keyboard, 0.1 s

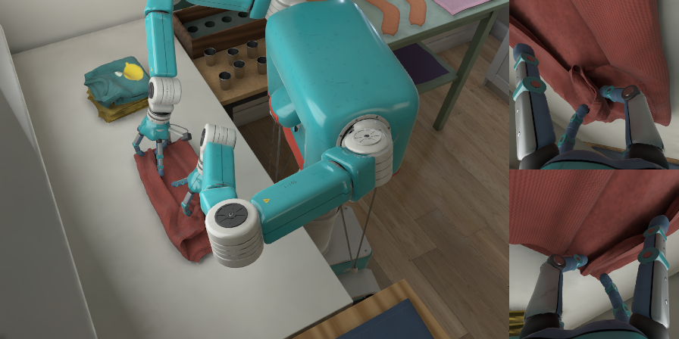R -287 995 833, -32 94 -16, -83 -35 -43, 30, tips 0 -22 123, 90 0 114, 0 21 122, -90 0 113. L -139 978 632, -29 92 -27, 67 39 63, 28, tips 0 21 122, 93 0 111, 0 -21 122, -93 0 111. Base. Camera 1799, 1 79 61, 100 -1 0

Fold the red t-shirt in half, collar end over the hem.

R> d2 r1 w2 i1 l2 z10 thumb 0 1 1 middle 0 -2 1 ring -3 0 -3 L> d4 r1 w1 i1 l1 z12
